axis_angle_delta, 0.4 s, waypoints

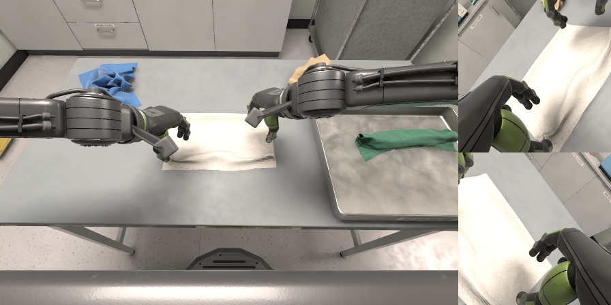R 434 -81 896, 1 0 -100, 91 41 1, 55, tips 15 12 124, 24 82 125, 7 82 126, -10 40 66, -22 39 60. L 381 129 893, 0 0 -100, -90 44 0, 55, tips 15 -12 124, 24 -82 126, 6 -82 125, -10 -40 66, -21 -39 60. Base. Head 0 58. Camera 91 1 1329, 53 0 -85, 0 -100 0

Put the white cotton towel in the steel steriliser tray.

right position: 6.0 3.1 0.3; rotation: 0.00 -0.02 1.00 27.5; gripper: 5.5; thumb: 0.0 0.0 0.0; index: -0.1 0.1 0.0; middle: 0.0 0.0 0.0; ring: 0.0 0.0 0.0; little: 0.0 0.0 0.0
left position: -0.5 -3.4 -0.2; rotation: -0.01 0.00 -1.00 27.2; gripper: 5.6; thumb: 0.0 0.0 0.0; index: 0.0 0.0 0.0; middle: 0.0 0.0 0.0; ring: 0.0 0.0 0.0; little: 0.0 0.0 0.0
base: 0.0 0.0 0.0
